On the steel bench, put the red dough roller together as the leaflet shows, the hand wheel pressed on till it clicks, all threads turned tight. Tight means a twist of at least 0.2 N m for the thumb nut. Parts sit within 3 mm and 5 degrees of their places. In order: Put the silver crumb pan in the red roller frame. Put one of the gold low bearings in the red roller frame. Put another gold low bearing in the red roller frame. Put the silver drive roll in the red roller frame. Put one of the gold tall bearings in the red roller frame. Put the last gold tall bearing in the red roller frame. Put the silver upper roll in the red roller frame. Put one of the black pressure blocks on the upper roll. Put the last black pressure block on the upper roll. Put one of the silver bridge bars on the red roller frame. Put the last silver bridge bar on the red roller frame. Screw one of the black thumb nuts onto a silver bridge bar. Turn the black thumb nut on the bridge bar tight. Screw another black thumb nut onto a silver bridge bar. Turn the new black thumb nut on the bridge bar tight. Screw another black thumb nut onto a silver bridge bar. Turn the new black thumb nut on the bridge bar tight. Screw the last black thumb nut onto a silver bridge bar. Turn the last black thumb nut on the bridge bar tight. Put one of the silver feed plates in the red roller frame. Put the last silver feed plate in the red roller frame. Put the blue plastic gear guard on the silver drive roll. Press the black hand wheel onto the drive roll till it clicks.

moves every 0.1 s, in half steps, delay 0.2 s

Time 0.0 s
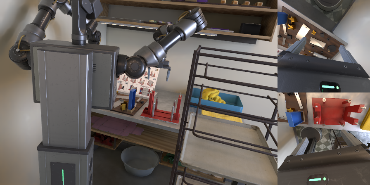C518 R542582569500600500600500500110e571489518 L434580587500600500400500500110e387477551

hold
R499486492
R500464480
R498436464
R497414452
R499400444
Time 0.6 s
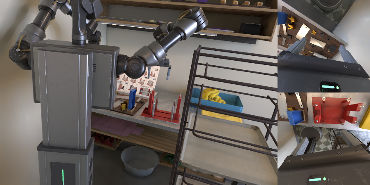C518 R543576565500600500600500499110e571487512 L434580588500600499400500500110e387478551

R498396442
R499398446
R499406450
R498422458
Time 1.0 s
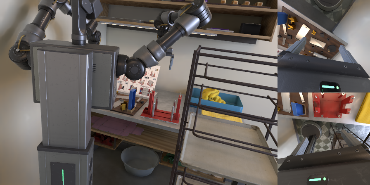C518 R542556554500600501600500500110e568480495 L434580587500600500400500500110e387478551

R499442468
R500464482
R499486492
hold
